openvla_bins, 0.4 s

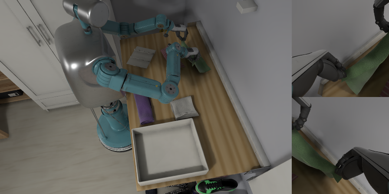R 306 -242 1276, 31 42 85, 90 -43 -12, 1, tips 16 41 123, 22 57 125, 5 57 125. L 263 -410 1389, 35 50 79, -92 34 19, 0, tips 16 -38 125, 22 -54 126, 4 -54 127. Base. Camera 1915, -11 -54 -84

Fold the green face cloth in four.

128 131 94 131 137 121 0 128 128 128 128 128 128 128 128 128 128 128 96 132 135 119 0 128 128 128 128 128 128 128 128 128 128 128 128
